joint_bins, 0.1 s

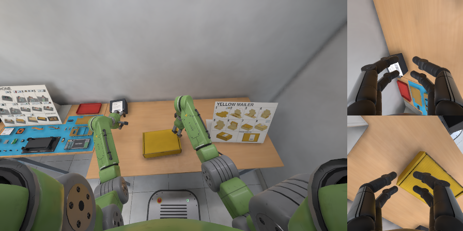R joints -20 -13 71 42 137 124 19, 485 -47 158, 0 0 -100, -75 67 0, 34, tips 19 -25 146, 18 25 147, -18 26 146, -18 -25 147. L joints 24 -14 38 77 38 -78 -14, 578 349 146, 63 1 -78, -76 18 -62, 28, tips 18 23 146, 18 -21 145, -18 -21 145, -18 20 145. Torso joints 810. Base. Head 0 55. Camera 105 1 866, 57 0 -82, 0 -100 0

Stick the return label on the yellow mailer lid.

128 128 128 128 128 128 128 69 128 128 128 128 128 128 128 128 128 128 128 128 130 136 124 121 119 145 142 69 128 128 128 128 128 128 128 128 128 128 128 128 128 128 128 128 128 128
